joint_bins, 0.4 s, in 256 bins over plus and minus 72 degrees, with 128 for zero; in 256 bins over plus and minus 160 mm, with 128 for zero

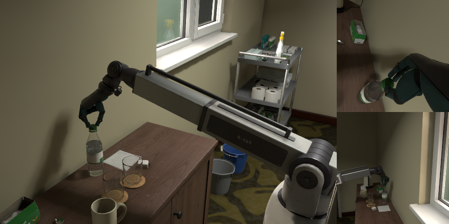R joints 4 101 262 27 -76 -48, 844 38 230, 0 -1 -100, 72 69 -1, 20, tips 16 30 122, 23 66 123, 6 64 122, -8 29 70, -17 31 62. Torso joints 583. Camera 32 942 806, 43 -81 -40, -88 -48 3

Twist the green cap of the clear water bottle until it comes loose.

129 129 138 134 121 116 97 128 115 129 129 136 128 128 138 129 127 129 135 127 129 132 128
